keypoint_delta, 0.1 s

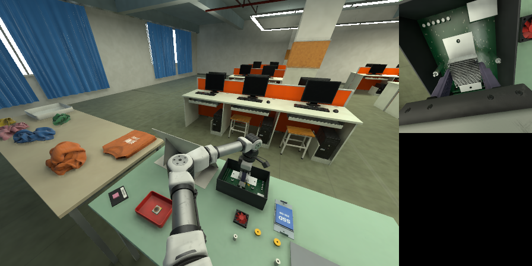R 249 575 514, 0 100 0, -48 0 -88, 55. Base. Camera 672, 0 51 86, 100 0 0

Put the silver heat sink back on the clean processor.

R500504500495500491505500509 B500500500
